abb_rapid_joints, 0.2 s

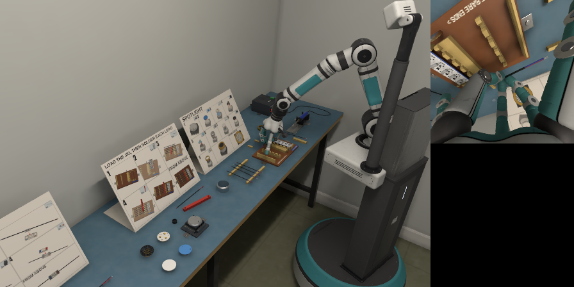R joints -41 15 121 -7 31 20, 448 313 76, 22 10 -97, 87 43 24, 6, tips 0 -6 145, 116 -38 125, 7 11 148, -9 11 149, -109 -35 131. Torso joints 587. Base. Camera -687 1547 1105, 66 -52 -53, -61 -79 1
MoveAbsJ [-40.7,15.0,120.9,-7.3,30.7,20.5], vmax, fine, tool0;
g_MoveTo 5.7;
Set_thumb [0.0,-5.7,145.1];
Set_index [116.4,-38.2,125.1];
Set_middle [7.2,10.8,147.9];
Set_ring [-8.5,11.1,148.7];
Set_little [-109.2,-35.3,130.9];
Set_torso [586.6];
Set_base [0.0,0.0,0.0];

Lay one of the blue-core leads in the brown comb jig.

MoveAbsJ [-39.6,15.3,122.6,-11.1,28.7,31.2], vmax, fine, tool0;
g_MoveTo 0.0;
Set_thumb [0.0,-1.4,142.5];
Set_index [116.3,-37.8,125.4];
Set_middle [6.6,7.3,146.4];
Set_ring [-8.9,8.6,148.0];
Set_little [-110.6,-35.7,129.6];
Set_base [-0.1,0.0,0.0];
